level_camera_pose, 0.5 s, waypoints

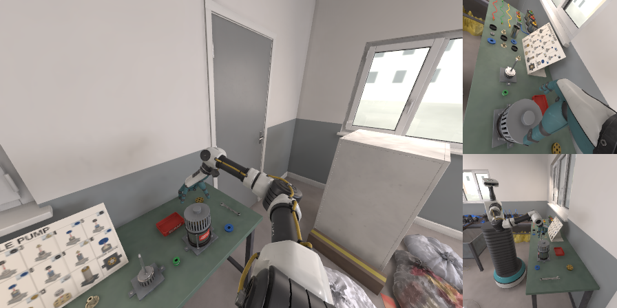R -163 464 571, -1 100 -1, -98 -1 -22, 96, tips 15 -12 123, 24 105 124, 6 106 125, -10 40 71, -21 37 69. Base. Head -64 23. Camera 751, 0 39 92, 100 -1 0
R459616393499600499402499478096t500500500i500500500m500500500r500500500l500500500 B500500500 E500500

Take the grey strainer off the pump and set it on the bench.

R459620394499600499402499478076t500514501i500485501m500486500r500500496l500501491
